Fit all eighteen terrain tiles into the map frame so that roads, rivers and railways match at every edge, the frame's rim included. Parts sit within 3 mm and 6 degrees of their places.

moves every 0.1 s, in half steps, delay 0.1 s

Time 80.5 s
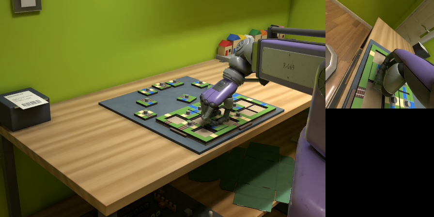C524 R541627507500600500415500447000t518533604i519560603m507533579r491530572l482531563e568573501

R494474500500504500500t500493502i499508502m500501503r500501503l500501502
R479478507500516500500t500495500l500501506
R458486515500530500500m500501503r500501503
R430492528500550500500t500500499m500501503r500501503
R404496537500568500500m500501503
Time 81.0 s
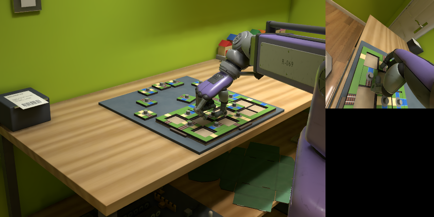C524 R533623511500600500406500465009t518527604i518568605m507534582r491531576l482531568e564569500

R388498543500580500500m500501503r500500501l500501502
R383500543501586502500m500501503l500501502
R383500543503586503500
R383502543503584503500m499501502
R393506540503576503500
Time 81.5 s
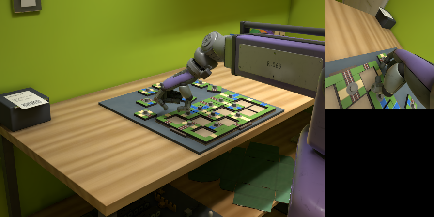C524 R505623522501600499406501535009t518527604i518568605m507536586r491531578l482532570e543569494

R409510534503564503500
R440510522502544501500
R468508511502524501500
R488506505502510501500
R496502501
